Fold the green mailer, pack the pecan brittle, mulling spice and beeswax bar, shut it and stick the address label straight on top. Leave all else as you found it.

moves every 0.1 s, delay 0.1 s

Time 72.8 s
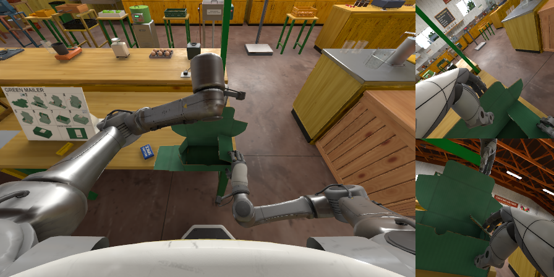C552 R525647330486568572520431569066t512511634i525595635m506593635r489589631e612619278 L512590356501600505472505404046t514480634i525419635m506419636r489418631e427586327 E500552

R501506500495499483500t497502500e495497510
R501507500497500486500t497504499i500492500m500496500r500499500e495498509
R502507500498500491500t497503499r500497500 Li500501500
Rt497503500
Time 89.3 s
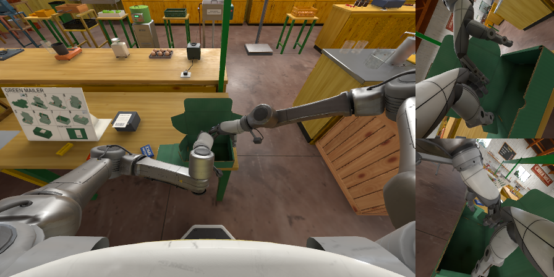C552 R512633348484599503403484518101t509490633i525604637m507610636r489613632e614546317 L487635342464584540465527410045t513480634i523419635m505420635r489418632e410609307 E500551

R446506494501489499500i499512496m500505499 L466505484514490502500e484517477
R446507493502489500500i500515495 L466506484514491502500i503497500m502498500e482524465
R445508491502489499500i501519494m501505499 L466512482511495497500m502497500e469524453
R445507490502489499500i502520494 L465515482507500491500i504494500e454515444
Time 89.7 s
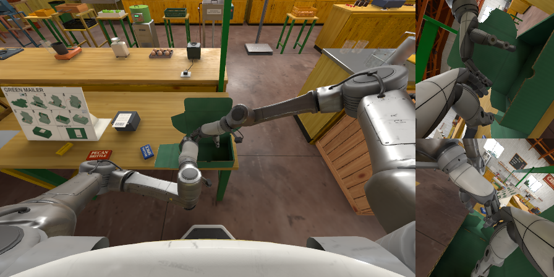C552 R492636346483599502401483502104t509490633i521604636m507615635r489613632e598552327 L471637336461578550480545413044t513481634i523423635m507418636r489418632e399617292 E500552

R445506489502488499500i503518494m500499500 L462519481505504487500i505492500m499500500
R451507490502489499500i504514494m500498500 L460521480504505485500i504490500
R468503493501493500500i504512495m500497500 L461523479504505483500i503491500e441471455
Ri504510497 L462524479504505483500i501494500e445465458
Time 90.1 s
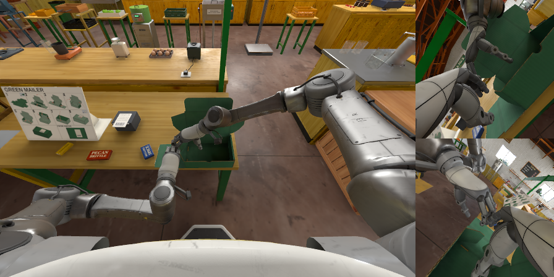C552 R474639343485599501402485488104t509490633i524614633m507614635r489613632e582556333 L457645328482580557488556418048t513481634i528415635m505417636r489418632e376613270 E500552

Ri503504499 L462524479504506483500i498501500e452460461
Ri500495502 L463521480503505484500i497504500e461461467
Ri499493503 L475514486501503490500i498505500
L490506494500501496500i499503500
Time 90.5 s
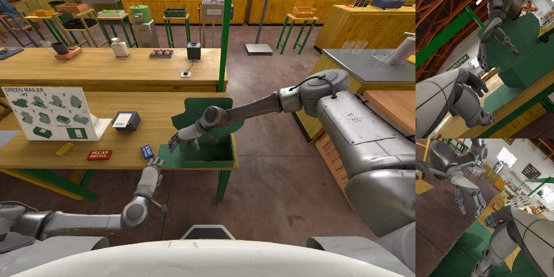C552 R473639343484599501402484488104t509490633i526616633m507613635r489613632e581556333 L443653321503579561496561421047t513481634i525417635m506418636r489418632e360599257 E500552

hold
hold
R501499499i499499500
hold
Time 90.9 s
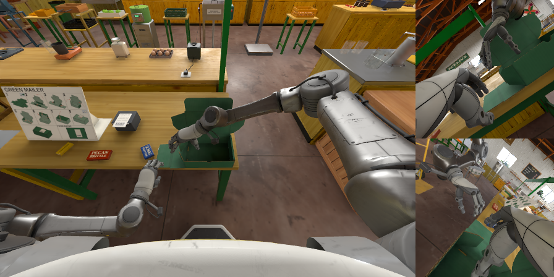C552 R473639343484599501402484488104t509490633i525613635m507613635r489613632e581556333 L443654321503579561496561421046t513481634i525418635m506418636r489418632e360599257 E500552

R501499499 L501498500
R502499499 L502498500
hold
hold
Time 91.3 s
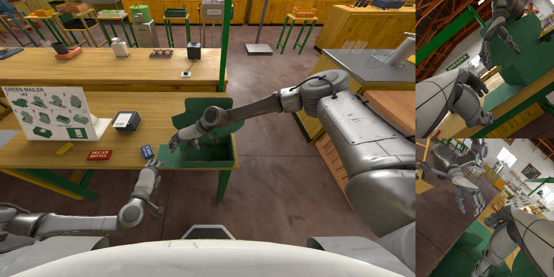C552 R473639343484599501402484488104t509490633i525612635m507613635r489613632e581556333 L443653321503579561496561421046t513481634i525418635m506418636r489418632e360599257 E500552

hold
R500503509500506500500
R499508518500511500500
R499515516500509500500
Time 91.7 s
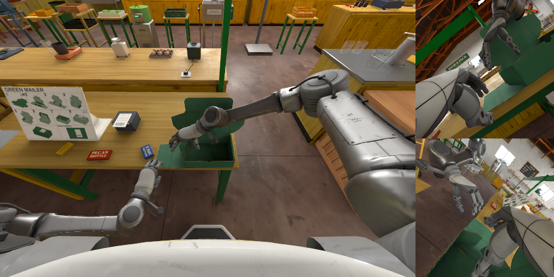C552 R473641347484599502401484496104t509490633i525612635m507613635r489613632e580556333 L443653321503579561496561421046t513481634i525418635m506418636r489418632e360599257 E500552

R499520507
R501523501
R501522499501500500500
R501521498
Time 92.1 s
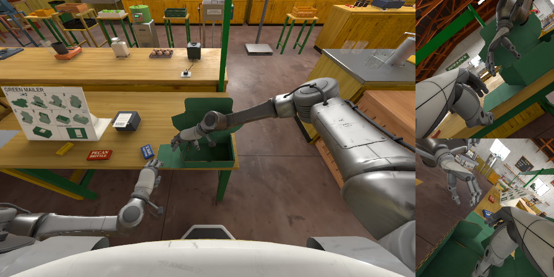C552 R473650349484599503401484499104t509490633i525612635m507613635r489613632e579564332 L443653321503579561496561421046t513481634i525418635m506418636r489418632e360599257 E500552

R501519499
R501517499
R501515499
R500512499
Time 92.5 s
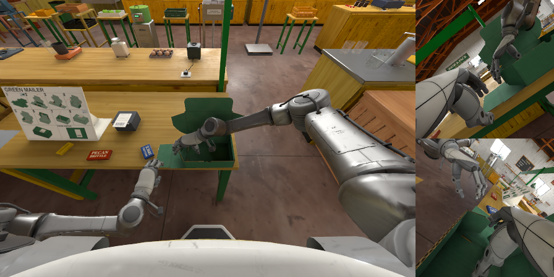C552 R473657349484599503401484498104t509490633i525612635m507613635r489613632e578571331 L443653321503579561496561421046t513481634i525418635m506418636r489418632e360599257 E500552

R501510498
R501506494
R502503491
R502503488
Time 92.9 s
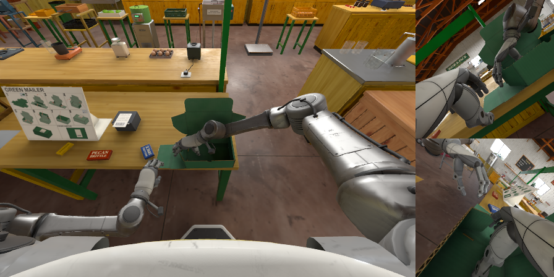C552 R473660348485599503401485498104t509488632i524613634m507613635r489613632e578572331 L443653321503579561496561421046t513481634i525418635m506418636r489418632e360599257 E500552

R502502489t500502501i501499501
R502502492
R501501495t500504501
R501496497i500498500
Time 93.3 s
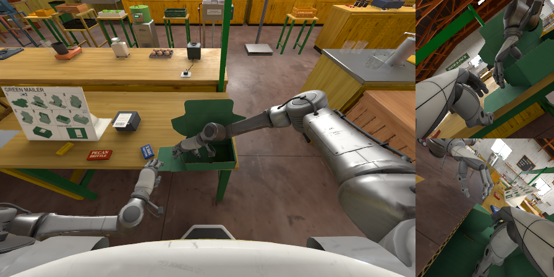C552 R473660345485599503401485498104t508488632i525613635m507613635r489613632e577571331 L443653321503579561496561421046t513481634i525418635m506418636r489418632e360599257 E500552

R501491498t501504501
R501487499t500504501i500501500
R501486499t500500501
R501491499t500498500
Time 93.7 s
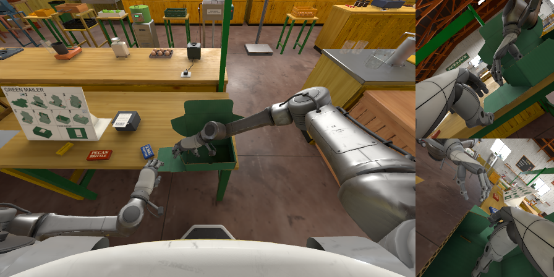C552 R473656345484599503401485498104t509492634i525613635m507613635r489613632e578567332 L443653321503579561496561421046t513481634i525418635m506418636r489418632e360599257 E500552

R501496499
hold
hold
R502499499500498500500 L497503506501504500500
R503499499500497500500 L494508512503507500500
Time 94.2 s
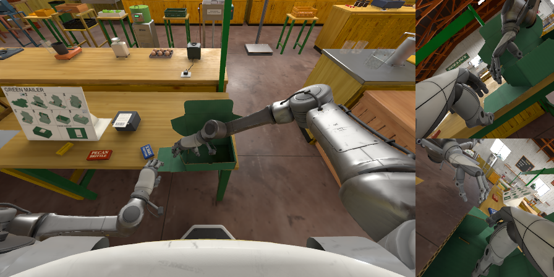C552 R473655345484599503401484498104t509490633i525613635m507613635r489613632e579567332 L443653321504579561496561421046t513481634i525418635m506418636r489418632e360598257 E500552

R503499499 L492518510505504500500
R502499499500499500500 L493524504505500500500
L496520505504499500500
L499510511502499500500e506506508
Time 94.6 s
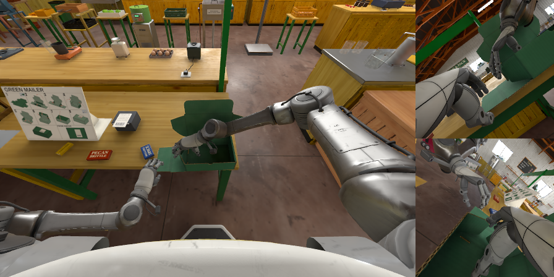C552 R474655345485599502401485495104t509490633i525613635m507613635r489613632e579567331 L440661325506575566492566425046t513481634i525418635m506418636r489418632e361600257 E500552

L500503517e504501512
L500500517e503499511
L500501511e502500507
L500504503e502502503
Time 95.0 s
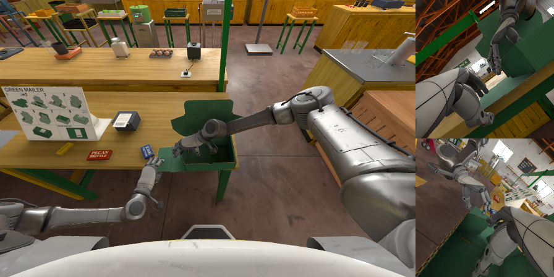C552 R473655345485599502401485495104t509490633i525613635m507613635r489613632e579567331 L440663332506574567493567426046t513481634i525418635m506418636r489418632e362600261 E500552

L501507499e503504501
L501509498e504505501
L501510499
L501510499
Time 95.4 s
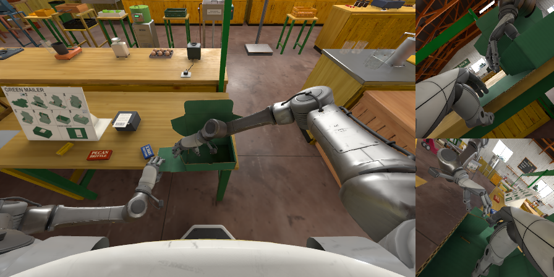C552 R474655345485599502401485495104t509490633i525613635m507613635r489613632e579568331 L440667332506574567493567426046t513481634i525418635m506418636r489418632e363602261 E500552

L501507499
hold
Lm501505500
Li500503500m501506500
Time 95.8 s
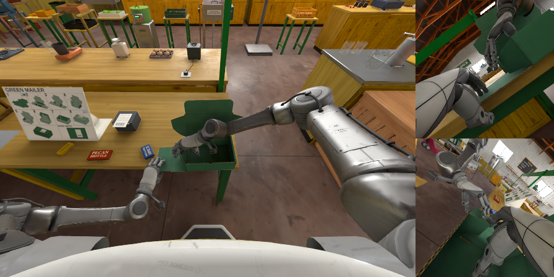C552 R473655345485599502401485495104t509490633i525613635m507613635r489613632e579568332 L439668333506573568493568427049t513481634i525416635m506414635r489418632e364603261 E500552

hold
Li499504500m500507500
Lm500508500
R501500500 Li499504500
Li500505500m500509500
hold
Li500505499m501509499
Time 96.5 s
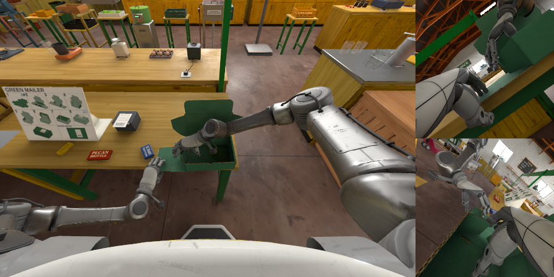C552 R473655345485599502401485495104t509490633i525613635m507613635r489613632e579568332 L439667333506573568493568427048t513481634i525418636m506416636r489418632e364603261 E500552

Lm501510499
R505499501
R512500502 Lm500510499
R519500502 Lm500511499
R523501501
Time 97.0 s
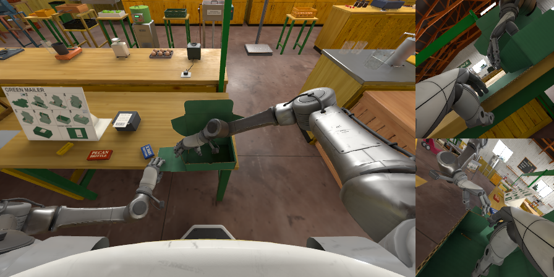C552 R476655346485599503401485496104t509490633i525613635m507613635r489613632e581568331 L439667333506573568493569427048t513481634i525418635m507416635r489418632e364603261 E500552

R525501500
R525501500 Li499504500m500512499
R525501501
R525501501i500499500r499499500
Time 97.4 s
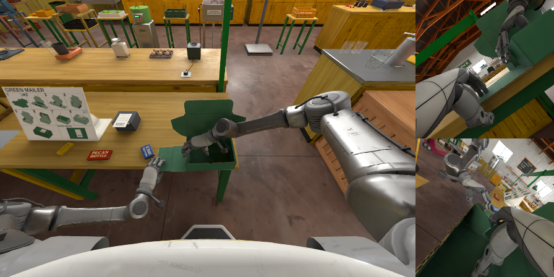C552 R487656346484599503401484495104t509490633i525613635m507613635r489614631e592569328 L439667333506573568493569428047t513481634i525418636m506417636r489418632e363603261 E500552

R520504500500500500500
R511508500r500498500e509513493 Lm500513498
R503511500
R501513500i500499501
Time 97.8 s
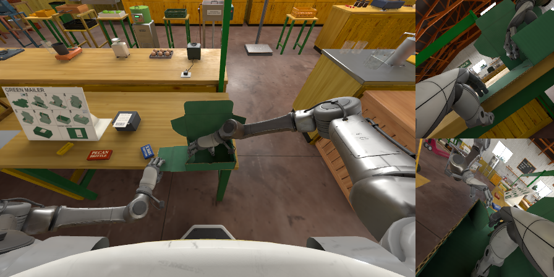C552 R492658347484599503401484495104t509490633i524613634m507613635r488613631e597573325 L439667333506573568493569428047t513481634i525419636m506417636r489418632e363603262 E500552

R500511500 L500501500i500504499m501513498
L500493501
L501485502m500513497
R501506499i501498500 L501479503i500499500
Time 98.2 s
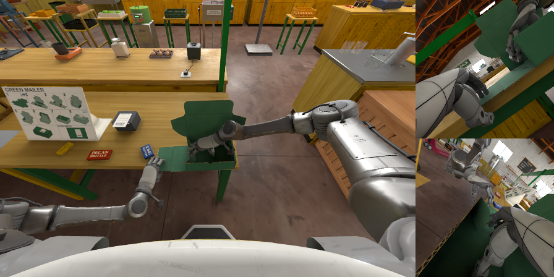C552 R492659347485599503401485496104t509489633i524613634m507613635r489613631e596573325 L440664333506574567493567426040t513481634i525422635m507428634r489418632e362601261 E500552

Rt500501500 L501475503i500497501m500495501e493486505
Ri501498500 L502473502i500497501m500490502e494486505
L504471503t500499500i500498500m500490501e494487505
Ri501497501 L506467504e495488505
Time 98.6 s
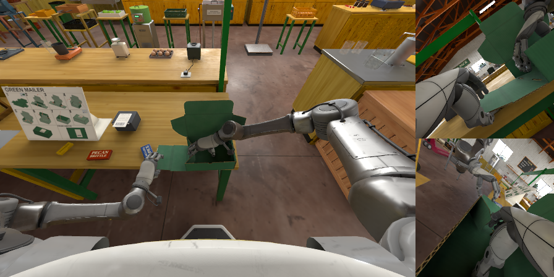C552 R492659347485599503401485496104t509489633i524610635m507613635r489613631e596573325 L440655334506575566493567426045t513482634i525419636m507422635r489418632e360597262 E500552

Rt500501501i501496502 L506472503e496491504
Ri501495502 L503484501t501497500e498494503
Rt500502500i501496501 L502495500t501496499
hold
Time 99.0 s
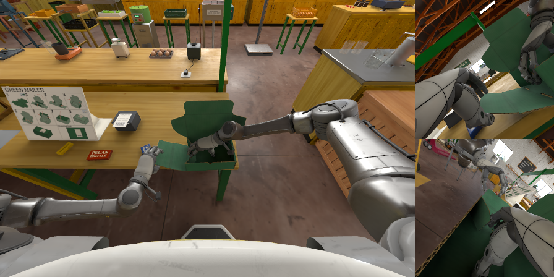C552 R492659347485599503401485496104t509489633i525607636m507613635r489613631e596573325 L441646335506575566493567426047t513482634i525419635m507419635r489418632e358593264 E500552

Lt501496500
R503504499500500505500i500499500r500500501 L504492500
R505501499500500511500i500498500 L511479500500501500500
R509499499499500516500t501504501i500498501 L519469501
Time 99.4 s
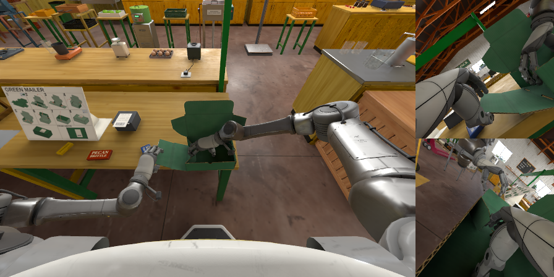C552 R493659347480598503402481496104t509489632i525605636m507613635r489613632e600577322 L443643335506574567493567426045t514480634i525419635m507419635r489418632e359593264 E500552

R511498498499501519500t501504501 L525468500
R512498499499501520500t501504501 L528471500e512510518
R511499498499500520500t500503501i500499500r499499500 L530474500
R510500498499500520500t500501500i500500499 L532478501
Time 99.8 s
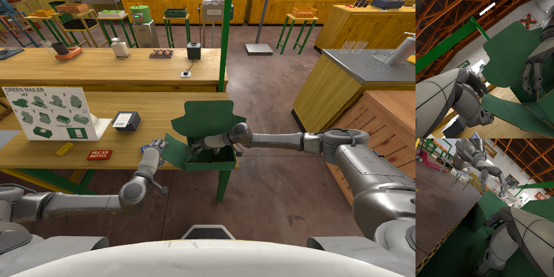C552 R496656347462592503408462496098t509494633i525604637m507613635r489613632e607590312 L452632336507574566492567426045t514480634i525419635m507419635r489418632e361595268 E500552

R510500498499501520500i500505499r499499499 L534481501e526523523
R510500498498501520500i500507498r500500499 L528486500
R510500498498500520500i500506498 L515493500t500499500
R507501498498500516500i500503499 L495503499
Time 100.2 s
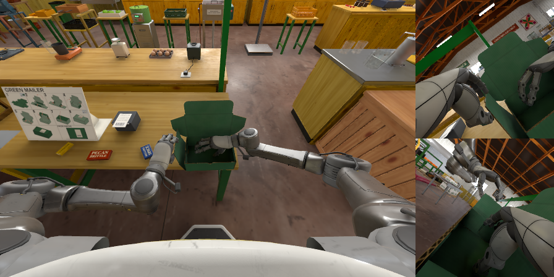C552 R500653347438579501421438496094t510499634i525607636m507613635r488613631e611608294 L464626336506574566492567426045t514480634i525419635m507419635r489418632e371604277 E500552

R502502498499501510500 L473514498
R499503498t499495499 L460523497e469472475
Ri500503499 L458529496501500499500e472473475
L463534495502501499500e480480478
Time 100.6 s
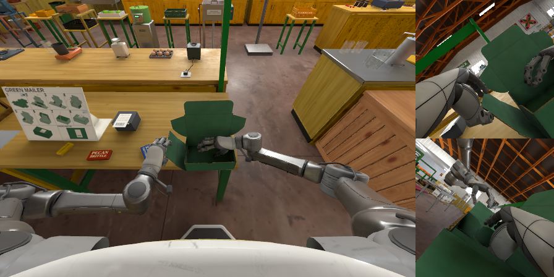C552 R501652347433574502426433497096t510499634i525610636m507613635r488613631e610612291 L451634335507574567493567426044t514479634i525419635m507419635r489418632e362596269 E500552

L469538494503500500500t500501500e487491480
L477531494
L489516496501500500500t500501500
Lt500501500
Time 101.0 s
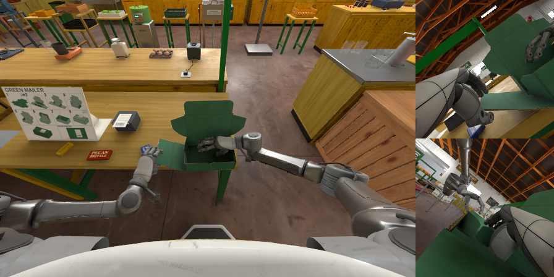C552 R501652347433574502426433497096t510500634i525610636m507613635r488613631e611611291 L441646334507572569493570429045t514479634i525419635m507419635r489418632e358593262 E500552

hold
hold
hold
R498496497t500503501i500499500m500496500r500496500 L498501482502496494500t500503500i500497500m500497500r500497500
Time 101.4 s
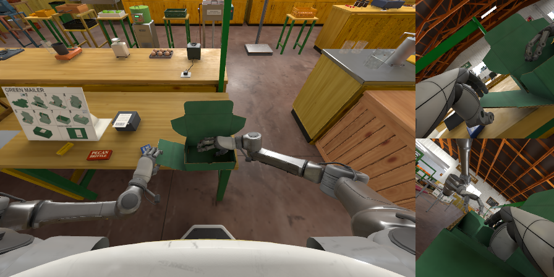C552 R501652347433574502426433497095t510500634i525610636m507613635r488613631e610611291 L441646334507572569492570429045t514480634i525419635m507419635r489418632e358593262 E500552

R498489497499500501500t501506500i500496500m500493500r500493500 L496503465504493489500t499506500i500493501m500493501r500494500
R499490498499500498500t501509500i500494500m500490501r500490500 L496503456505492486500t498509500i500491501m500491501r500491500e502516472
R503496500500500493500t501508499i501495498m500490500r500490500 L497504458506492485500t499509500i500491500m500491500r500491500e504517474
R504501500500501491500t501508500m500489500r500490500 L500509466506493485500e508520478
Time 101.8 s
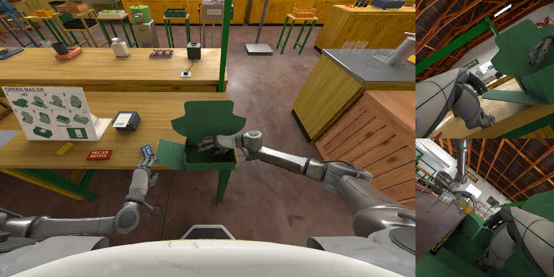C552 R501650347436577501423436498077t512508634i525601636m507602635r488602631e613608293 L440647319513565575513573433064t512489634i525409636m507409636r489408632e359599251 E500552

R504502501500501491500t501505500i500495499m500490500r500490500 L504514475505494485500e512523482
R504502501499501491500t501504500i500493500m500490500r500489500 L509520487505495484500e516526490
R504502501499500491500t500503500i500491500m500490500r500494500 L513525495505497484500
R505502500500500490500t500503500i500490500m500495500r500495500 L515529500505498484500
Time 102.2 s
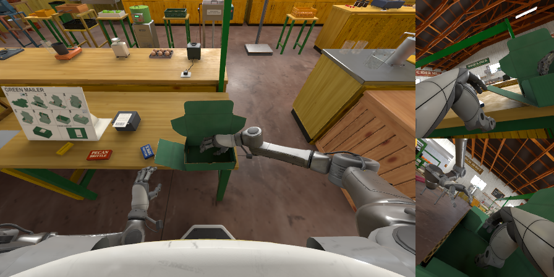C552 R503651347445584501416445499062t513514634i525595635m507590635r488590631e614602297 L442653313520557580532573440069t512491634i525406636m507406635r489406632e362606246 E500552

R504502500500501490500t500503500i500494500m500496500r500496500 L515527501504498485500
R504502500500501491500i500495500 L510516501503499490500
R504503500499500491500t500506500i500497500m500497500 L503505500
R504503500499500490500t500499500i500499500m500499500 L500500499
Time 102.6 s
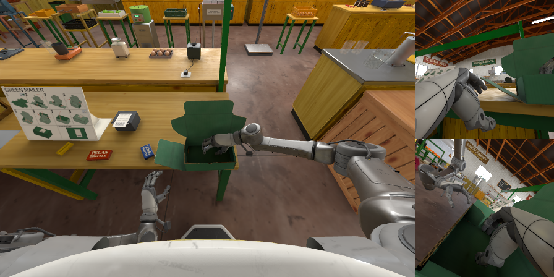C552 R505653348459591501409459500051t513518634i525585635m507584635r488585631e615592304 L447661313528548583545570445069t512491634i525406636m507406635r489406632e371617245 E500552

R504502500500501490500t500499500i500499500
R504502500500501491500m500501500
R504502500500500491500
R504502500499500490500
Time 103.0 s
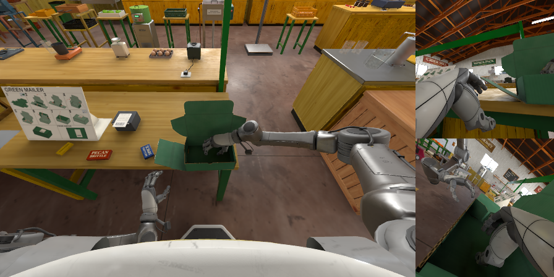C552 R507655348470595501405470501051t513517634i525585635m507584635r488585631e615584309 L447661313528548583545570444069t512491634i525406636m507406635r489406632e371617245 E500552

R504502500499501490500
R503503500500501490500
R503503500500500490500
R504502500500500491500
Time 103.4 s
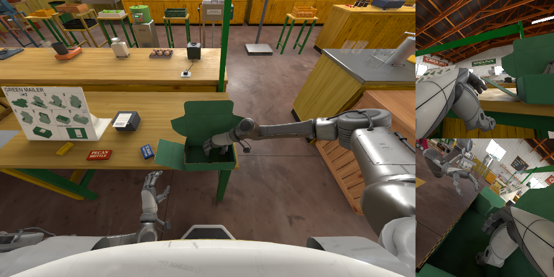C552 R509656348485599501401485502051t513517634i525585635m507585635r488585631e610571318 L447661313527548583545570444069t512491634i525406636m507406635r489406632e371617245 E500552

R504502501499501491500
R504503500499501490500
R503503500500500491500
R502501500500500494500
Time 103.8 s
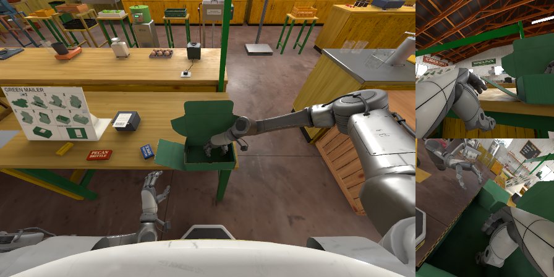C552 R511658349498600500400498503051t513517634i525585635m507585635r488585631e603562324 L447661313527548583545570444069t512491634i525406636m507406635r489406632e371617245 E500552

hold
R501499499
hold
R501500499 L501499501500500499500
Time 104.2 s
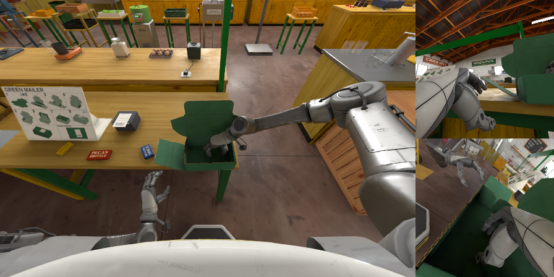C552 R511658349500600500400500503051t513517634i525585635m507585635r488585631e602560325 L447661313528548583545570444069t512491634i525406636m507406635r489406632e371617245 E500552

R501505498 L502499510500500495500
R501510497 L503498519500500491500
R501512497 L505495523499500491500e503499516
R501510498 L507489521499501493500
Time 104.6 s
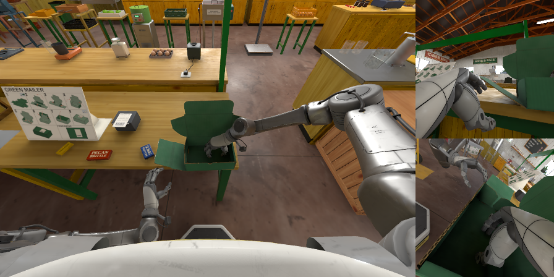C552 R511661349500600500400500504051t513516634i525584635m507584635r488585631e602562324 L449661320532546583552565444069t512491634i525406636m507406635r489406632e372617249 E500552

R502510499 L511480512496504494500
Rt500501500 L516473503493506495500
Ri500501501 L521469498490508500500
Rm500502501 L524470497489509504500e492489512
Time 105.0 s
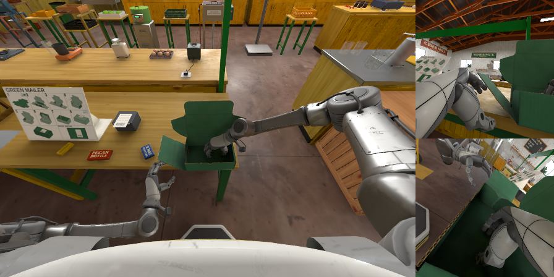C552 R511661349500600500400500504051t513516634i525584635m507583635r488585631e602563325 L454653323540549577552557437069t512491634i525407636m507406635r489406632e370614252 E500552

Rt500502500i500502501 L526474497490508507500e498495515
L527479498492506507500e505502514
Rm499503501 L526485500495504505500i501500500e511508512
R502510498t500502501 L522490503498502503500e514512511
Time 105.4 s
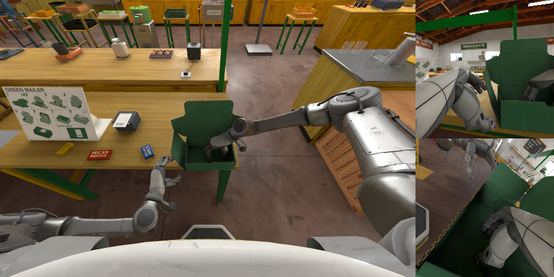C552 R511661349500600500400500503051t513516634i525584635m507584635r488585631e602563325 L465644321542563565540551424069t512491634i524406636m507406635r489406632e369612257 E500552

Ri500503501 L516495508502500500500
Rt500503501 L511498512505497497500
L507501514506496495500
L506502514506496495500i501498500
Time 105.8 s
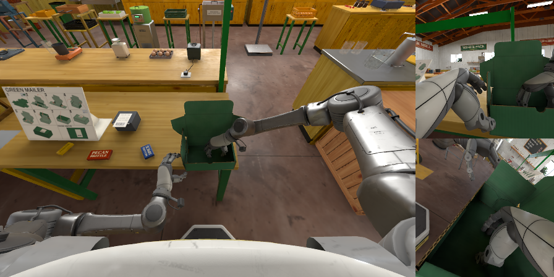C552 R511661349500600500400500504051t513517635i525584636m506585635r488585631e602563325 L471642326542559569543554427069t512492634i525408636m507406635r489406632e376618261 E500552

L504502514507495494500
Rt500502500m501502501 L503502512506495493500
Rt500502499 L502502507504497495500
Ri500504500
